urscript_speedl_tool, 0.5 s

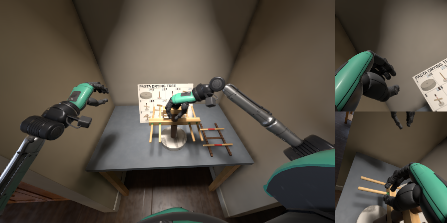R 30 354 363, -24 97 -4, -94 -22 26, 13, tips 15 33 124, 24 61 126, 6 61 125, -10 40 66, -21 39 60. L -265 270 400, 20 63 75, -3 77 -63, 20, tips 15 -30 125, 21 -64 125, 4 -64 125, -12 -65 122, -28 -67 109. Base. Head -15 40. Camera 672, 0 67 74, 100 -1 0

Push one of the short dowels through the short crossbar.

speedl(in_tool([-0.096, -0.195, 0.015, -0.13, 0.13, 0.60]), a=5) # right
rq_move(221) # right
set_thumb([0.000, 0.000, 0.000]) # right
set_index([0.000, 0.000, 0.000]) # right
set_middle([0.000, 0.000, 0.000]) # right
set_ring([0.000, 0.000, 0.000]) # right
set_little([0.000, 0.000, 0.000]) # right
speedl(in_tool([0.000, 0.000, 0.000, 0.00, 0.00, 0.00]), a=5) # left
rq_move(202) # left
set_thumb([0.000, 0.000, 0.000]) # left
set_index([0.000, 0.000, 0.000]) # left
set_middle([0.000, 0.000, 0.000]) # left
set_ring([0.000, 0.000, 0.000]) # left
set_little([0.000, 0.000, 0.000]) # left
set_base([0.000, 0.000, 0.000])
set_head([0.00, 0.00])
